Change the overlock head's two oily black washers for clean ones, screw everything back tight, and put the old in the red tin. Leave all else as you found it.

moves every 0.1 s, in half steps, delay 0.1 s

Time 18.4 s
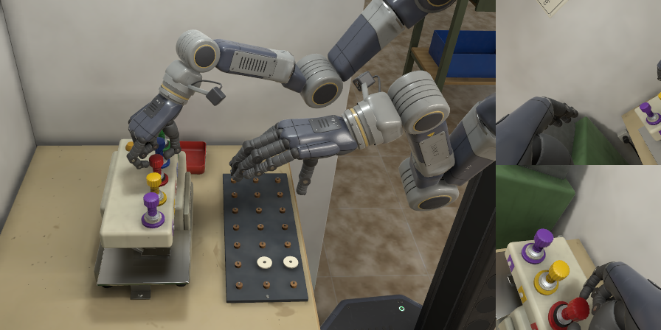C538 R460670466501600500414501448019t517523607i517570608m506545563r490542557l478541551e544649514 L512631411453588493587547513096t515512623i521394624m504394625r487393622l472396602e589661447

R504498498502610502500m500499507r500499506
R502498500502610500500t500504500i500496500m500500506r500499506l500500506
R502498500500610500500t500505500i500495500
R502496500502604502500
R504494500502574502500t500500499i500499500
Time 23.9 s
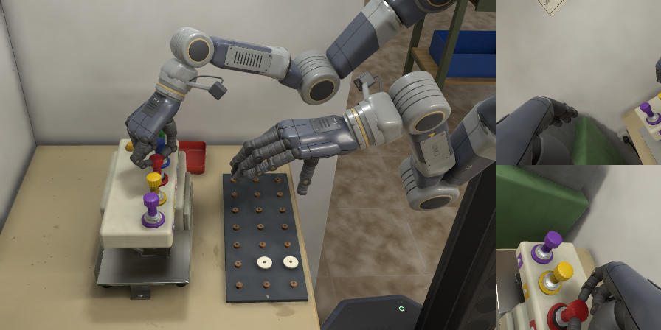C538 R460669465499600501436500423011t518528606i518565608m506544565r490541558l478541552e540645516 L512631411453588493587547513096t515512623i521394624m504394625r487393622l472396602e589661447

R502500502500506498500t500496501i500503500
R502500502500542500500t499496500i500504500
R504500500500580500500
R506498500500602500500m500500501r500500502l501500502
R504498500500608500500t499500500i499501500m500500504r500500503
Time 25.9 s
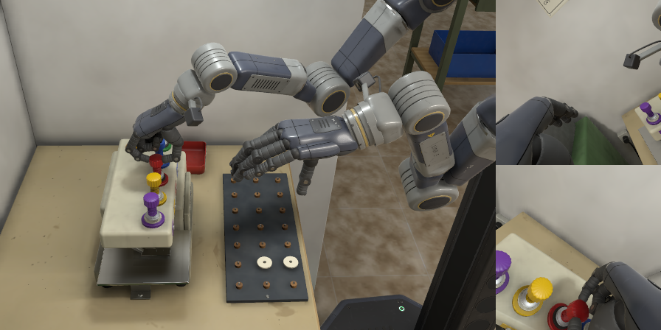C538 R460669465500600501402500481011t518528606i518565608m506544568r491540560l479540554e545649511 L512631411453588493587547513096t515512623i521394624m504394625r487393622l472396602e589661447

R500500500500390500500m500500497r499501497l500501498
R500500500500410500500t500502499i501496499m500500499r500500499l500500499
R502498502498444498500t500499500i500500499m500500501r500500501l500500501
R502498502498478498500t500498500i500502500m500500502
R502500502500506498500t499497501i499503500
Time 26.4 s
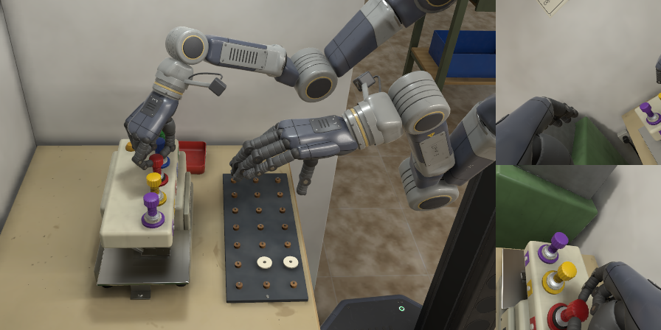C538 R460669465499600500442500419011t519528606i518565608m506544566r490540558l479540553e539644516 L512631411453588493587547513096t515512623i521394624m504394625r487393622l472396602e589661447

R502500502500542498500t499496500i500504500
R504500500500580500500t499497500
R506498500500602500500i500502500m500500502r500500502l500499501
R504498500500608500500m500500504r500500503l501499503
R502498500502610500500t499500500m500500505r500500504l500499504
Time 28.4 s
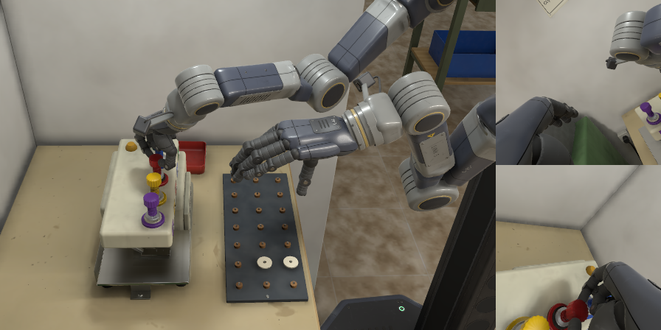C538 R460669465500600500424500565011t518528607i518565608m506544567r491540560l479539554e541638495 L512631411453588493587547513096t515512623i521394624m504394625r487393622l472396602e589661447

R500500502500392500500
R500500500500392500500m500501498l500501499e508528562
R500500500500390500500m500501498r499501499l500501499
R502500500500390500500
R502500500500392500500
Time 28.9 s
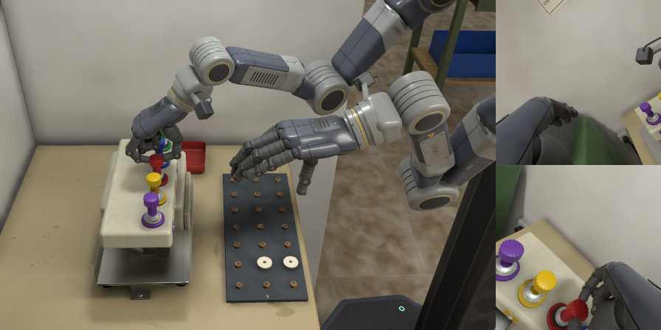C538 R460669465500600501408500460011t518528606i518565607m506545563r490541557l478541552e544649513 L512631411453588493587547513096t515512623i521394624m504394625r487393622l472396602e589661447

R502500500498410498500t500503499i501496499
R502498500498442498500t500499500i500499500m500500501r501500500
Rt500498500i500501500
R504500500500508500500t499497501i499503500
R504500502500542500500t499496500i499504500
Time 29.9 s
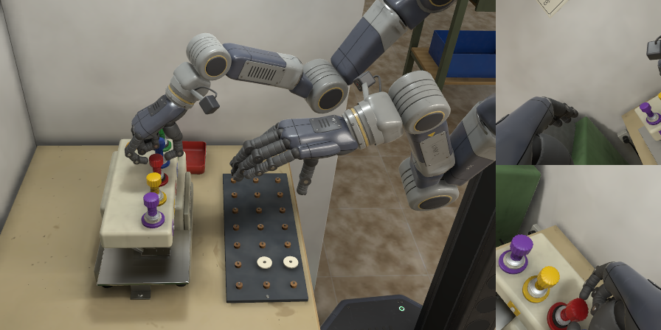C538 R460669466501600500401501487018t518523607i517570608m506544566r490540558l478540552e545649508 L512631411453588493587547513096t515512623i521394624m504394625r487393622l472396602e589661447

R502498498502610500500t500505500i501495500m500500507r500500507l501499507
R502498500502610500500
R504496500502590502500
R506496500502556502500t500499500i499500500
Rt500501499i500498499m500500499r500500499l500500499
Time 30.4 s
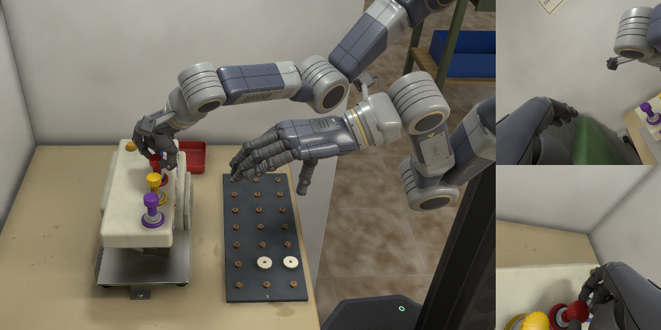C538 R460669465500600500431500572012t517527607i518566608m506544574r490540566l479539560e540635492 L512631411453588493587547513096t515512623i521394624m504394625r487393622l472396602e589661447

R502498504500494500500t500502498i500496498m500500497r500500497l500500497
R502498502500458500500l501500497
R500498502500420500500t500504499i501495499m500500497r500500497
R500498502500398500500t500504499m500500497r500500497l501501497
R500498502500392500500i501495498m500500497e517546569
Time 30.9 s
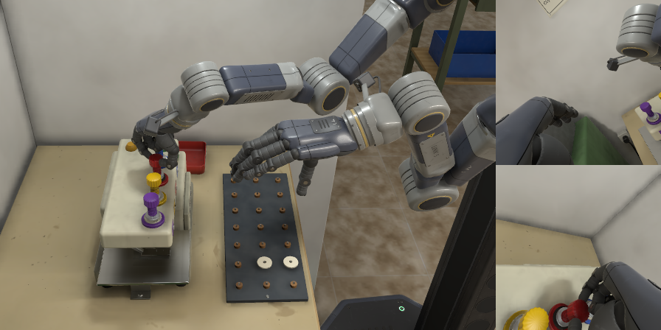C538 R460669465500600500414500551012t518527606i518565607m507544572r490540563l479539557e543642498 L512631411453588493587547513096t515512623i521394624m504394625r487393622l472396602e589661447

R500500502500392500500t500505498i501494497m500500497r500500497
R500500502498392500500t500506498i501493497m500500497r500500497l500500498
R502500500498390500500m500500497l500500498
R502500500500390500500t499505498m500500497r500501497l500500498
R502500500498410500500t500503499i501496499m500500499r500500499l500500499
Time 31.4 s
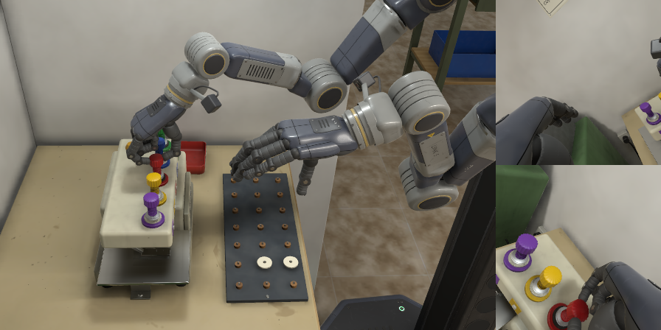C538 R460669465500600501413500451011t518528607i518565608m507544567r490540559l479540553e544649513 L512631411453588493587547513096t515512623i521394624m504394625r487393622l472396602e589661447

R502498502498444500500t501500500i500499500m500500502r500500501l500500501
Rt500498500i500501500
R502500502500506498500t500497500i500503500
R502500502500540498500t499496500i500504499
R504500500500580500500
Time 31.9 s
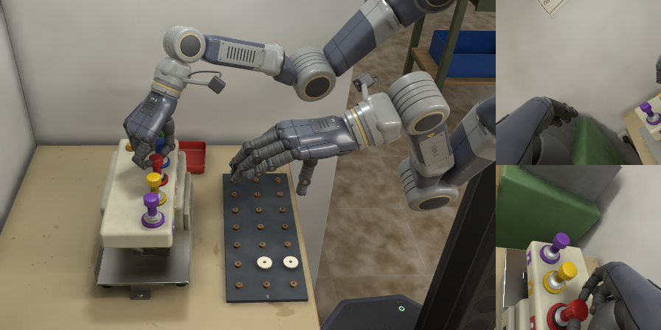C538 R459669465500600500437500422014t519526607i518567608m507544568r491540559l479540554e540646515 L512631411453588493587547513096t515512623i521394624m504394625r487393622l472396602e589661447

R506498500500602500500m500500501r500500501l501500501
R504498500500608500500t499500500m500500503r500500503l500500502
R502498500500610500500m500500505r500500504
R502498498502610500500r500500504
R502498500502610500500t500505499i500495500m500500504r499500504l500499504
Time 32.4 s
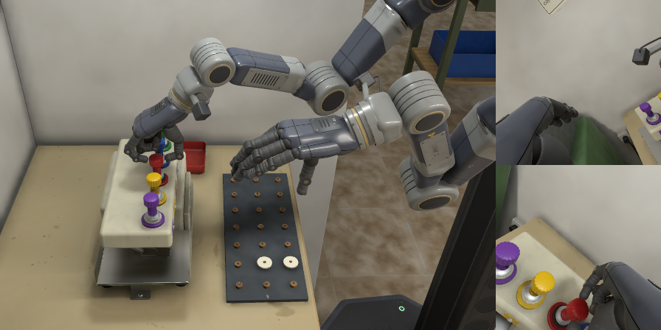C538 R460669466501600499400501508018t517524607i517570607m507544571r491540562l479540556e544647505 L512631411453588493587547513096t515512623i521394624m504394625r487393622l472396602e589661447

R504498500502610502500
R504496500502590502500t500505500
R504496500502556500500t500500499i500500499
Rt500502499i500499499m500500498r500500498l501501499
R502498502500494500500t501504498i501496498m500500497r500500497l501501497
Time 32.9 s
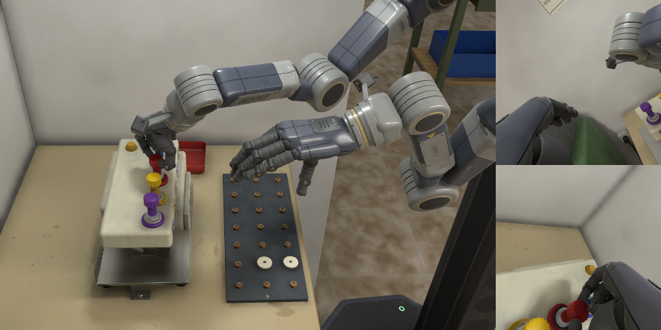C538 R460669465500600500433500574012t517527607i517566608m507544574r490540566l478539559e540635492 L512631411453588493587547513096t515512623i521394624m504394625r487393622l472396602e589661447

R502498502500460500500
R500498502500420500500t501506498i501494498m500500497r500500497l501500497
R500498502500398500500m500500497r500500497
R500500502500392500500m500500497l500500498
R500500502500390500500m500500497r500500497l500500498e509528564
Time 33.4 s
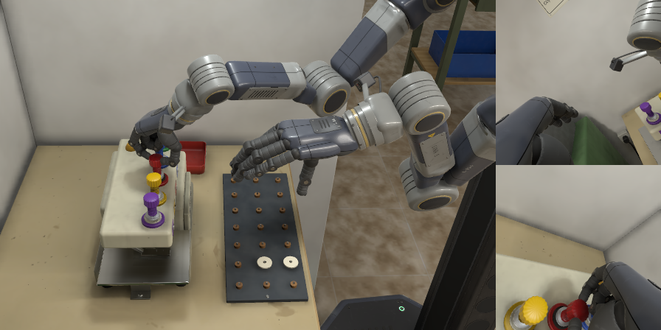C538 R460669465500600500403500522011t518528606i518565607m507544570r490540561l479539555e545648505 L512631411453588493587547513096t515512623i521394624m504394625r487393622l472396602e589661447

R500500502500390500500t499506498m500500497l500500498
R500500500500392500500m500500497r500501497l500501498
R500500500498392500500
R500500500498410500500t500503499i501497499r500500499
R500498500498444500500t501500500i500499500m500500502r500499501l500499501
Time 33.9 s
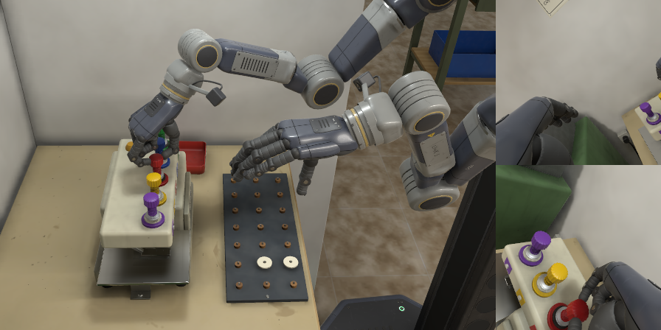C538 R460669465500600501425500434011t518528606i517565607m507544566r490541558l478540552e542647515 L512631411453588493587547513096t515512623i521394624m504394625r487393622l472396602e589661447

Rt500498500i499502500m500500502l500499501
R502500500500506498500t499497501i499503500
R504500502500540498500t499496501i500504500
R506500502500578500500t500497500
R506498500500602500500t500499499m500500503r500500502l501500502
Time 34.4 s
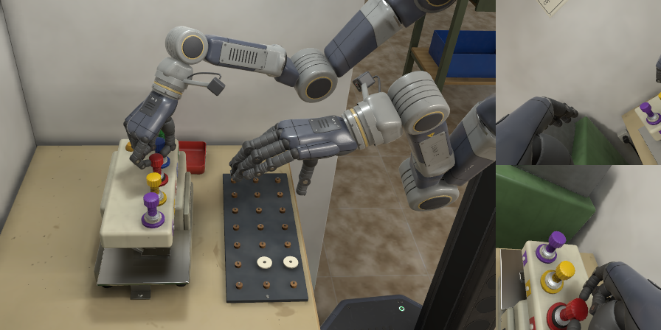C538 R459669465500600500432500426015t518525607i517568607m507544567r490540559l478540553e541646515 L512631411453588493587547513096t515512623i521394624m504394625r487393622l472396602e589661447

R504498500500610500500t499500499m500500505
R502498500500610500500m500500505r500501505l500501504
R502498498502610500500m500500504l500500503
R502498500502610500500t500505500i500495500r500501505l500499504
R504498500502610500500r500500503
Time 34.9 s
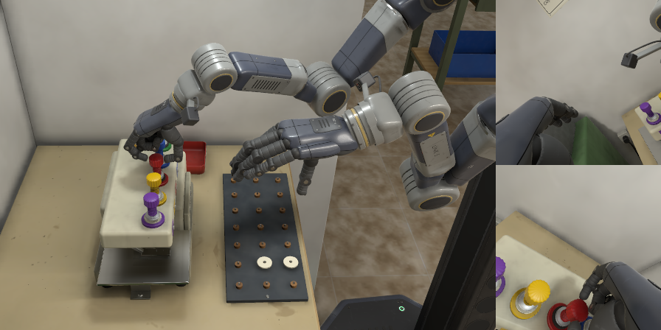C538 R460669465501600500404501529017t517524606i517570608m507543573r490540564l478540557e543644501 L512631411453588493587547513096t515512623i521394624m504394625r487393622l472396602e589661447

R504498500502590500500
R504496500502556500500t500500499i500500499
R504498502502528500500t500502499i500498499m500500499r500500498l501501499
Rt501504498i501496498m500500497r500500497l501500497
R504498502500502500500
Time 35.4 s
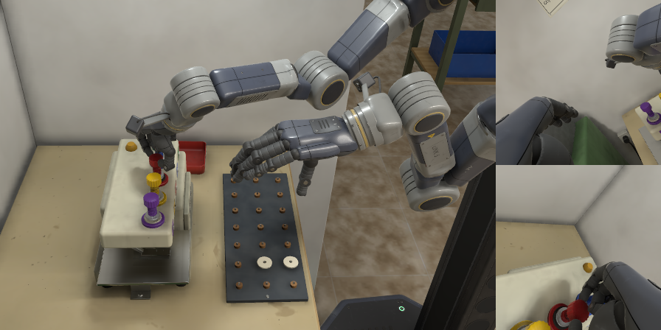C538 R460669465500600500436500577013t517527606i517566607m507543574r490540566l479539559e539634491 L512631411453588493587547513096t515512623i521394624m504394625r487393622l472396602e589661447

Rt501506498i501494498m500500497r500500497l501500497
R502498502m500500497r500500497l501500497
R502498502500494500500m500500497
R502498502500482500500m500500497r500500497l500500498
R500498502500456500500t500506498m500500497r500500497l500500498
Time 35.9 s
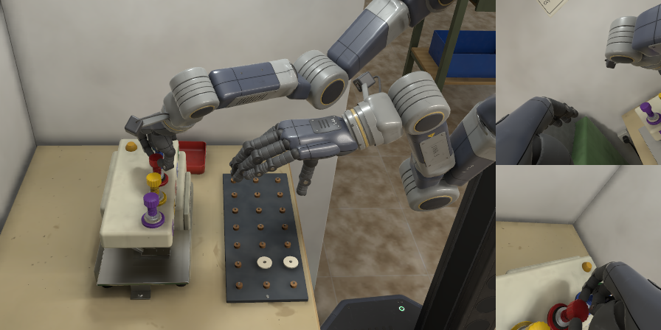C538 R460669465500600500434500575011t518528606i518565607m507544568r490540561l480539554e540635492 L512631411453588493587547513096t515512623i521394624m504394625r487393622l472396602e589661447

R500500502500422500500
R500500502498400500500m500500497r500501498l500501498
R500500502498392500500e517548569
R500498502500390500500
R500500502500390500500m500501498r499501499l500501499
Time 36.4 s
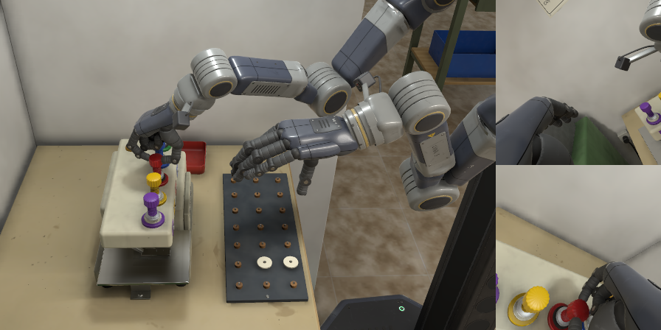C538 R460669465500600500401500512010t518529606i518565607m507544565r491540558l479540552e545648505 L512631411453588493587547513096t515512623i521394624m504394625r487393622l472396602e589661447

R500500500500392500500
R500500500498392500500
R500498500498410500500t500503499i501497499
R500498500498442500500t500499500i500499500m500499501r501500500l500499500
Rt500498500i500501500
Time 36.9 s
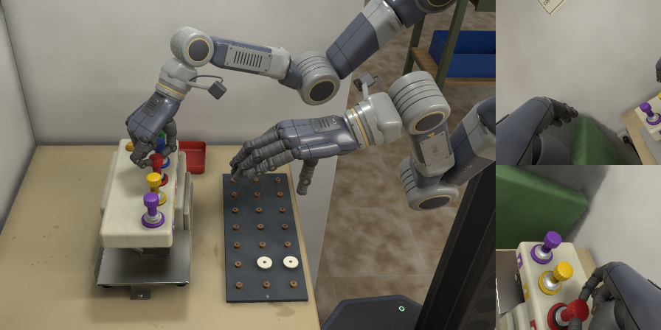C538 R460669465499600501439500421011t518529606i518565607m507545563r490541557l478541551e539644516 L512631411453588493587547513096t515512623i521394624m504394625r487393622l472396602e589661447

R502498502500508498500t499497500i499503500
R504500502500542498500t499496501i500504500
R504500500500578500500t499497500
R504500500500602500500i500502500m500500502r499499502l501500502
R504498500500608500500m500500506r499499504l501499503
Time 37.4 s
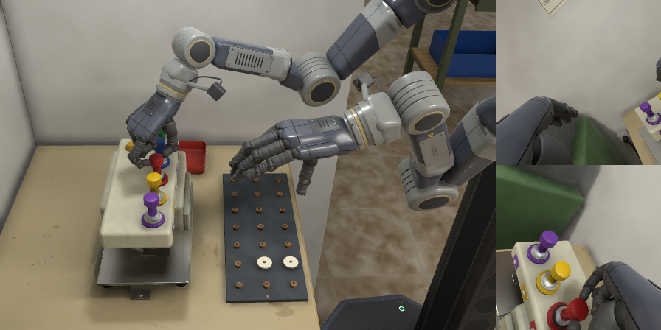C538 R459669465500600500420500440017t517524607i517569608m507544564r491541557l478540551e543648514 L512631411453588493587547513096t515512623i521394624m504394625r487393622l472396602e589661447

R504498500500610500500l501499506
R504498500502610500500m500500506r500500506
R502498500502610500500t500505500i500495500m499500506r500500506l500500505
R502498500502610502500
R504498500502590502500m500500503
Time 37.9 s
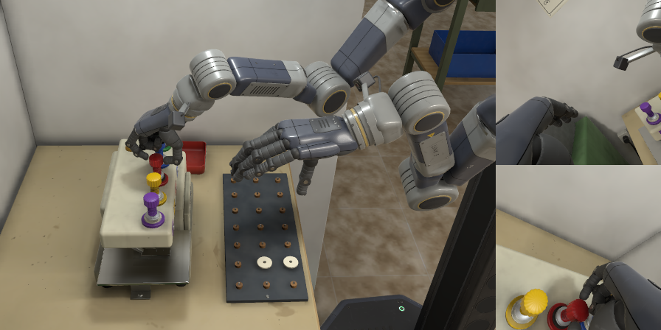C538 R460669465500600499412501548015t517525607i517568608m506543573r490540565l479539558e542641497 L512631411453588493587547513096t515512623i521394624m504394625r487393622l472396602e589661447

R504496500502556500500t500500499i500500499
Rt501501499i501498499m500500499r500500498l500500499
R502498502500494500500t501504498i501496498m500500497r500500497l501500497
R502498502500460500500i501495498
R502498502500420500500t501506498i501494498m500500497r500500497
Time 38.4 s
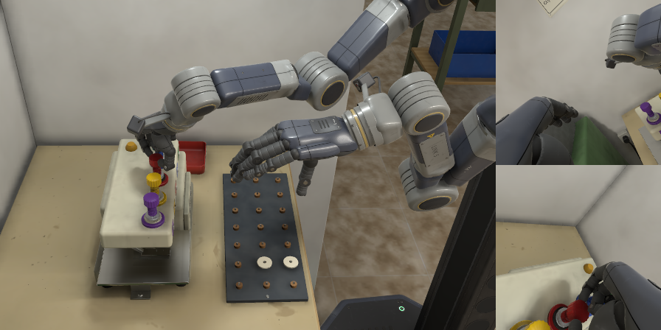C538 R460669465500600500429500570011t517527606i518565607m506543572r490540564l479539557e541638494 L512631411453588493587547513096t515512623i521394624m504394625r487393622l472396602e589661447

R502498502500398500500m500500497r500500497l501500497
R500498502500392500500m500500497
R500500502500390500500t499506498m500500497r500500497e506528562
R502500502500392500500i501494498m500500497r500500497l500500498
R502500500500392500500m500500497
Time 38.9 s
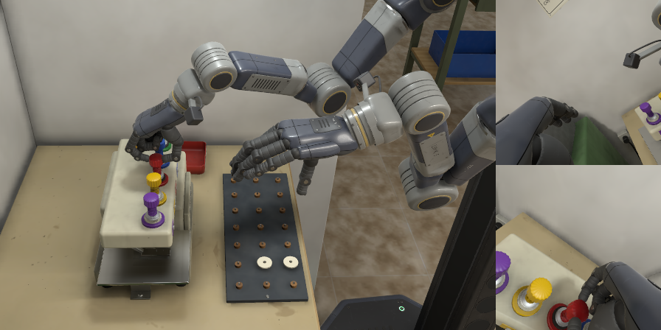C538 R460668465500600501402500480010t518528606i518565607m506543568r490540560l480539554e545649511 L512631411453588493587547513096t515512623i521394624m504394625r487393622l472396602e589661447

R500500500498390498500
R500498502498410498500t500502499i500497499
R500498502498444500500t501500500i500501500m500500502r500500501l500500501
Rt500498500i500502500m500500502
R502498500500506498500t499497500i500503500
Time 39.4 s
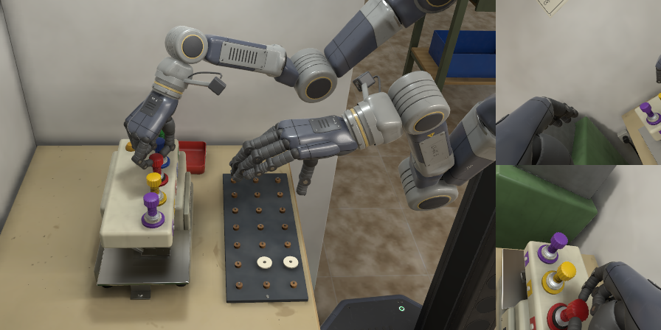C538 R459668465499600500442500419010t519529606i518565608m506543566r490540559l479539553e539644516 L512631411453588493587547513096t515512623i521394624m504394625r487393622l472396602e589661447

R502500500500542498500t499496500i500503500
R504500500500580500500
R506500500500600500500t499498500i499502500m500500503r500500502l500500502
R506498500500608500500m500500505r500501503l500500503
R504498500500610500500m500500505r500501503l500500503
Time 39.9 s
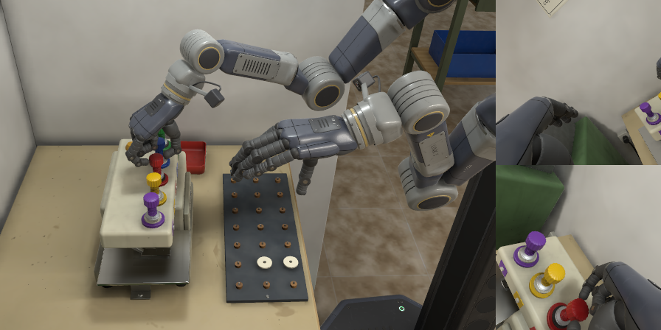C538 R460669465500600500406500467017t518524606i517569608m506543569r491540561l479539555e545649510 L512631411453588493587547513096t515512623i521394624m504394625r487393622l472396602e589661447

R502498500500610500500m500500504r500501503l500500503
R502498500502610500500t500505500i500495500r500500504l500500503
R502498500502610500500
R504498500502590500500
R504496502502556500500t500499500i500500499
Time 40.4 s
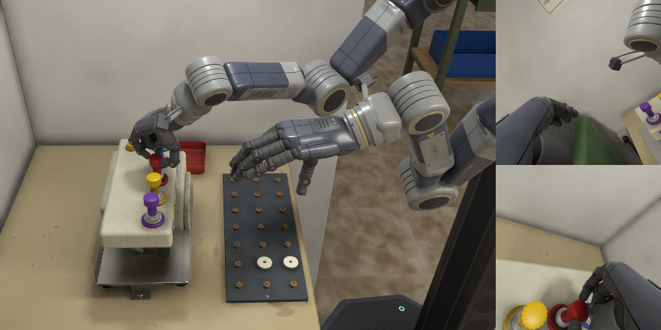C538 R460669465500600499423500564012t517527607i517566608m506543574r491540566l478539559e541637494 L512631411453588493587547513096t515512623i521394624m504394625r487393622l472396602e589661447

Rt500501499i500498499m500501499r500500499l501500499
R502498502500494500500t501504498i501496498m500500497r500500497l501500497
R502500502500460500500i501495498
R500500502500420500500t501506498i501494498m500500497r499500497
R500498502500398500500m500500497r499500497l501501498
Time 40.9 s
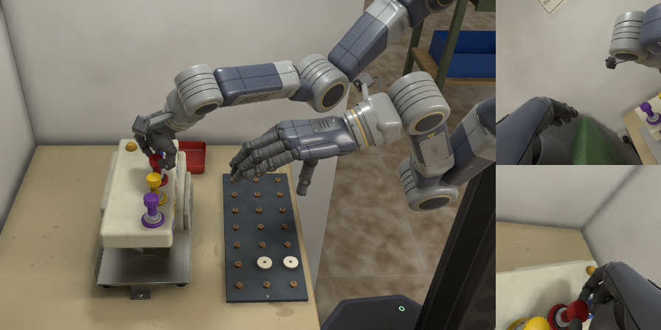C538 R460669465500600500425500566011t517528606i518565607m506543571r491540564l479539557e541638494 L512631411453588493587547513096t515512623i521394624m504394625r487393622l472396602e589661447

R502498502500392500500m500500497l501501498e517546569
R502500502500390500500i501494498m500500497r500500497l500501498
R502500500500390500500m500500497r500501497l500500498
R500500500500392500500t499505498m500500497l500500498
R500500500500392500500m500500497r500501497l500501498
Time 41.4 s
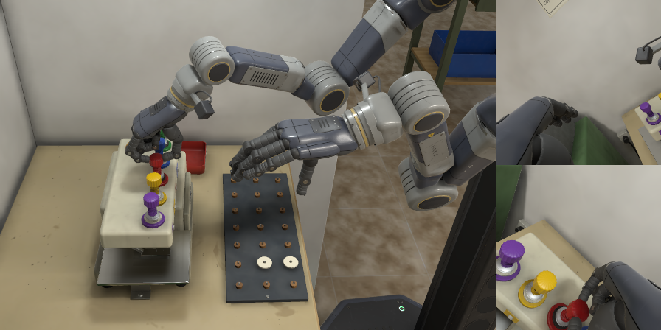C538 R460668465500600501408500460010t518529606i518565607m506543566r490541559l479540554e544649513 L512631411453588493587547513096t515512623i521394624m504394625r487393622l472396602e589661447

R500498500498410500500t499502499i500497499m500500499r500500499l500500499
R502498502498442498500t500499500i500499500m500500502r500499501l500500501
Rt500498500i500502500r500500502
R502498500500508498500t500497500i500503500r500500502
R502500502500542498500t499496500i499504500
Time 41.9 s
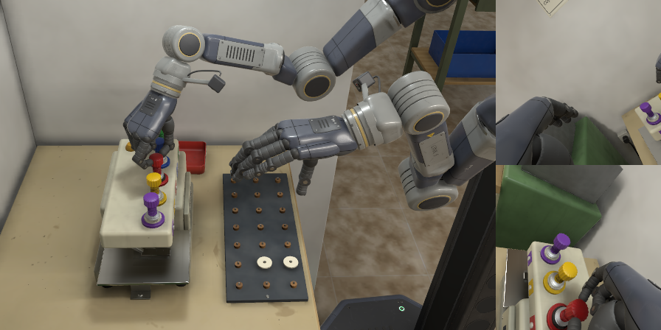C538 R459668465499600500444500417012t519527606i517566608m506543566r490540559l478540553e539644516 L512631411453588493587547513096t515512623i521394624m504394625r487393622l472396602e589661447

R504500502500580500500
R506500500500602500500i500502500m500500503r500500502l500500502
R506498498500608500500i500501500m500500505r500499503
R502498500502608500500m500500505
R502498500502610500500t499500500m500500504r500499503l500500502
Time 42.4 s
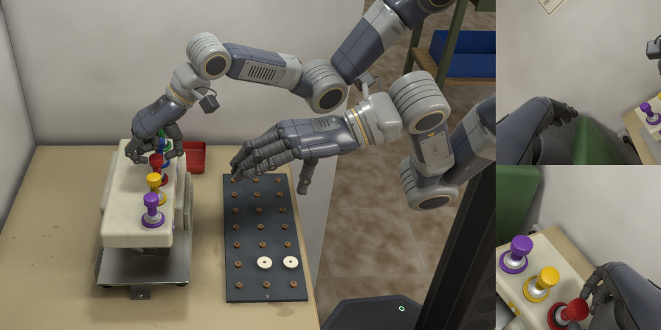C538 R460669465501600500401501487018t518523606i517570608m506543571r490540562l478540555e545649508 L512631411453588493587547513096t515512623i521394624m504394625r487393622l472396602e589661447

R502498500502610500500t500505500i501495500m500500503r500500504l501499504
R502498500502610500500
R504496500502590502500
R506496500502558502500t500500499i500500499
R504498502500528500500t500502499i500498499m500500498r500501498l500500499
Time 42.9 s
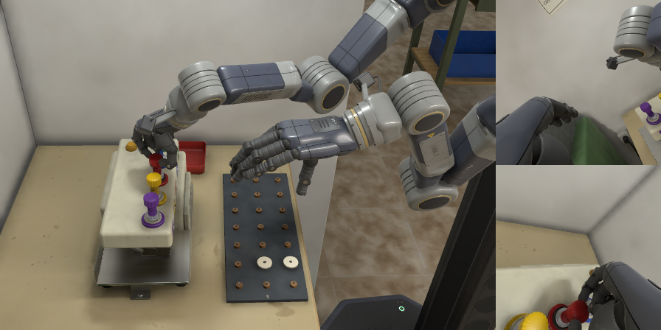C538 R460668465500600500427500569013t517526607i518565608m506543574r490540566l479539559e541637494 L512631411453588493587547513096t515512623i521394624m504394625r487393622l472396602e589661447

R502498502500510500500t500503498i500496497m500500497r500500497l500500497
Rt500504498m500500497l501500497
Rt501506498i501494498m500500497r500500497
Rm500500497r500500497l501501498
R502498502500494500500m500500497l500500498
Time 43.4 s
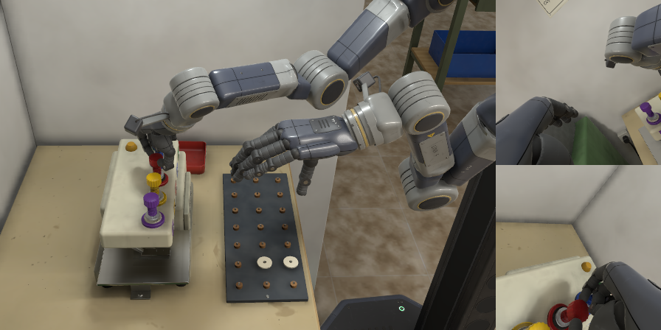C538 R460668465500600500437500578011t517528606i518565607m506543571r490540563l479539557e539634491 L512631411453588493587547513096t515512623i521394624m504394625r487393622l472396602e589661447

R502498502500482500500m500500497r500500497l500500498
R500500502500456500500m500500497r500500497l500500498
R500500502500422498500
R500500502500398498500m500500497r500501497l500501498
R500500502500392500500
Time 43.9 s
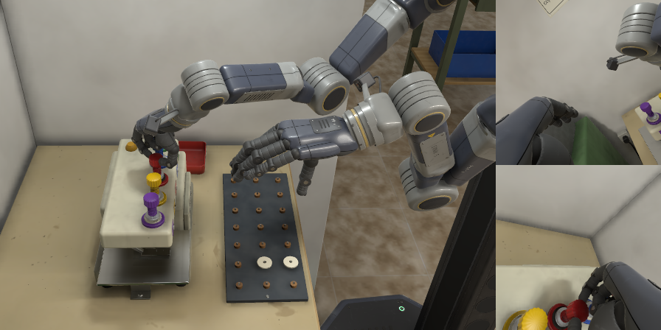C538 R460668465501600500409500542011t518528606i518565607m506543566r490540559l479540553e544645501 L512631411453588493587547513096t515512623i521394624m504394625r487393622l472396602e589661447

R500500502498392500500e511530563
R500500500498390500500t499505498m500501498r499501499l500501499
R502500500500390500500
R502500500500392500500
R502500500498410500500t499502499i500497499
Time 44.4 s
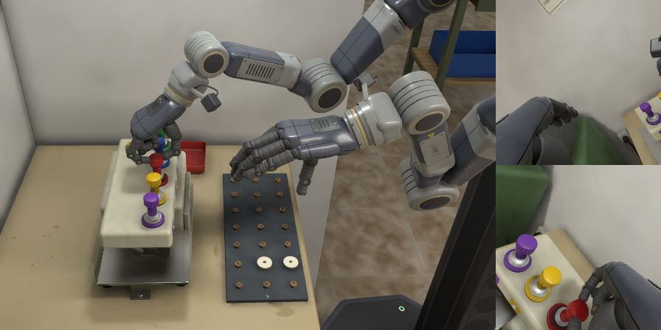C538 R460668465500600501418501442011t518528606i518565607m506544563r490541557l478541552e542647514 L512631411453588493587547513096t515512623i521394624m504394625r487393622l472396602e589661447

R502500500498442500500t501500500i500499500m500499501r501500500l500499500
Rt500498500i500501500
R502500502500508500500t500496501i500503500
R504500502500542498500t499496500i500504500
R504500500500578498500
